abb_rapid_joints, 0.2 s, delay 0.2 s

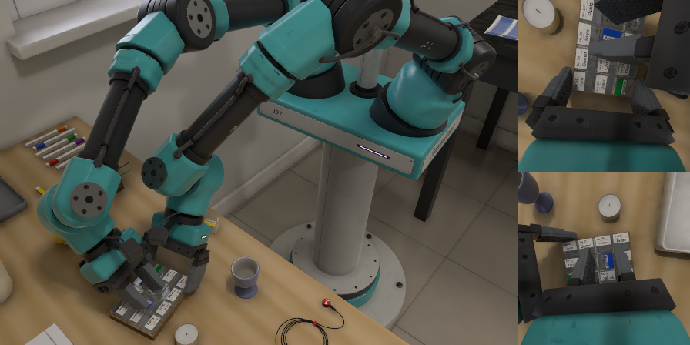R joints -11 71 50 24 63 80, 777 15 48, -11 64 -76, 98 18 1, 33. L joints -18 61 84 96 -32 95, 714 0 23, 58 10 -81, 18 -98 0, 91. Camera 1022 447 709, -60 -46 -65, -61 79 -1
T_ROB_R: MoveAbsJ [-10.9,71.3,50.3,23.8,63.0,79.7], vmax, fine, tool0;
T_ROB_R: g_MoveTo 32.6;
T_ROB_L: MoveAbsJ [-17.9,60.9,84.1,95.8,-32.5,95.4], vmax, fine, tool0;
T_ROB_L: g_MoveTo 91.4;

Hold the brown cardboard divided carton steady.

T_ROB_R: MoveAbsJ [-11.1,70.7,50.4,23.7,63.3,80.0], vmax, fine, tool0;
T_ROB_L: MoveAbsJ [-18.1,60.3,84.3,96.7,-32.6,94.5], vmax, fine, tool0;
T_ROB_L: g_MoveTo 94.0;
